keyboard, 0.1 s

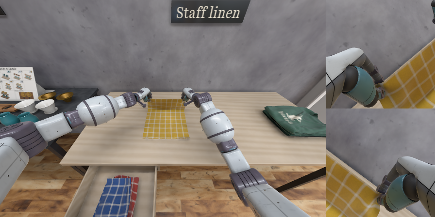R 170 519 736, -10 87 48, -19 -49 85, 0, tips 18 56 151, 31 65 156, 3 60 154. L -114 518 737, 20 85 49, -32 52 -79, 0, tips 20 -50 152, 29 -65 155, 6 -61 152. Base. Head 0 40. Camera 1457, 0 64 77, 100 0 0

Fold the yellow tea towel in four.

R> f1 s12 L> f1 s12
